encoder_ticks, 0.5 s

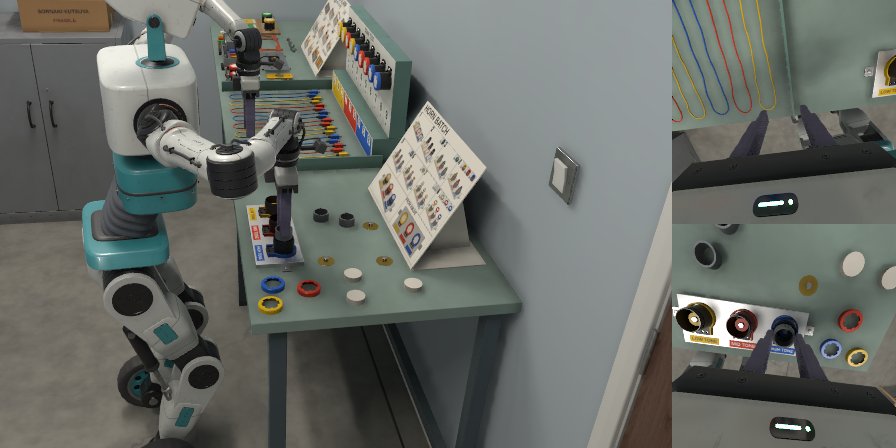R joints 123 75 -119 137 98 -86 68, 304 -285 84, 0 0 -100, -14 -99 0, 40. L joints 137 47 -126 130 -65 73 -118, 330 194 131, 0 0 -100, -13 -99 0, 60. Torso joints 343. Base. Camera -80 -1683 937, 30 81 -50, 95 -32 5
3446,2897,689,3611,3158,1074,2823,40,3604,2585,612,3527,1305,2876,701,60,343,0,0,2048

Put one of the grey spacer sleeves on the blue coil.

3426,2901,679,3614,3131,1090,2824,30,3604,2585,612,3527,1305,2876,701,60,343,0,0,2048
